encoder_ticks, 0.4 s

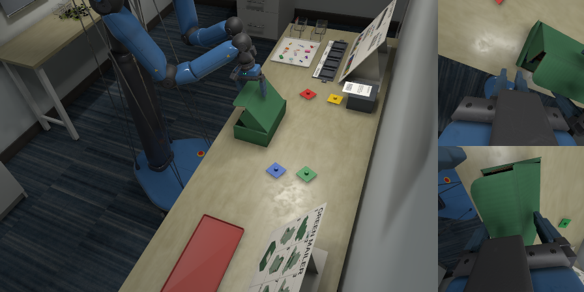R joints -30 17 100 -6 -108 -62, 506 4 987, 19 -1 -98, 98 0 19, 94. L joints -19 -1 123 -10 -106 27, 452 131 992, 31 8 -95, 23 -97 0, 20. Torso joints 765. Base. Camera 969 -1069 1923, -36 58 -73, 89 44 -8
1708,2246,3184,1981,819,1339,94,1837,2036,3452,1932,841,2358,20,765,0,0,2048

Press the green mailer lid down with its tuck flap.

1711,2268,3223,1940,839,1316,94,1837,2036,3452,1932,841,2359,20,765,0,0,2048
